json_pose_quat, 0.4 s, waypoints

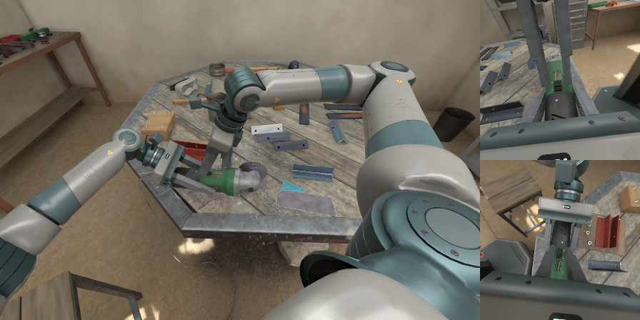R 508 -236 171, 30 30 -91, 71 -70 0, 27. L 497 -248 105, -60 -62 -51, -72 70 0, 60. Base. Head -39 44. Camera 121 -55 603, 56 -45 -70, -62 -78 0
{"right": {"position": [0.508, -0.236, 0.171], "rotation": [0.084, -0.901, -0.376, -0.199], "gripper": 0.027}, "left": {"position": [0.497, -0.248, 0.105], "rotation": [0.456, 0.340, -0.800, 0.192], "gripper": 0.060}, "base": [0.000, 0.000, 0.000], "head": [-0.673, 0.766]}

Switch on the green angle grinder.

{"right": {"position": [0.511, -0.233, 0.161], "rotation": [0.083, -0.901, -0.376, -0.200]}, "left": {"position": [0.497, -0.247, 0.109], "rotation": [0.462, 0.337, -0.796, 0.196], "gripper": 0.050}}
